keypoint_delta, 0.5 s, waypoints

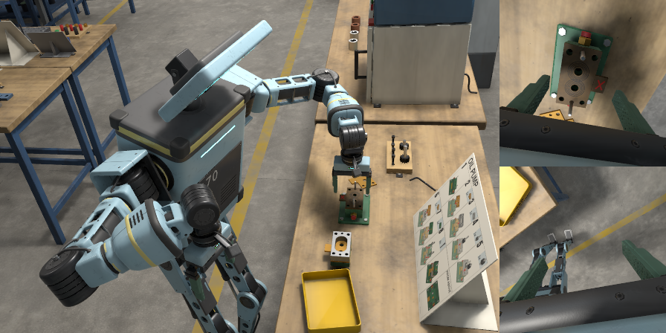R -179 875 795, 0 100 0, -53 0 -85, 110. L 211 1104 1332, -1 100 0, -98 -1 21, 93. Base. Camera 1196, -7 59 81, 99 11 0

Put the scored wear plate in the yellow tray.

R500500500 L500528500500500500500499500 B500500500
